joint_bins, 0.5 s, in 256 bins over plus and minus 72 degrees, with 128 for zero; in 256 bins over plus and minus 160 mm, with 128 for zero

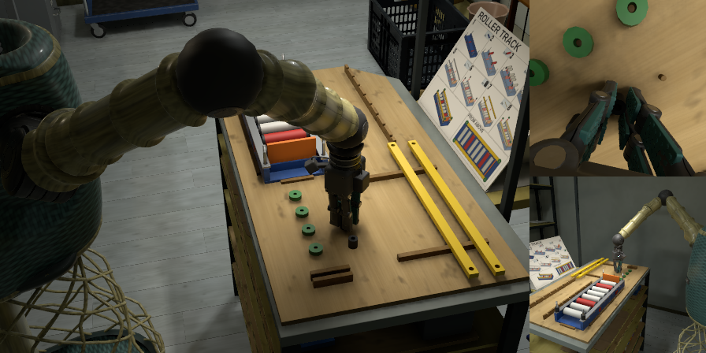R joints 148 46 11 118 -66 -50 -81, 624 -394 40, 1 -1 -100, 89 47 1, 15. Torso joints 628. Base. Camera 11 -1339 989, 33 73 -60, 89 -45 -5

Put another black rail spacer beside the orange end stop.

131 128 129 128 131 125 127 1 128 128 128 128
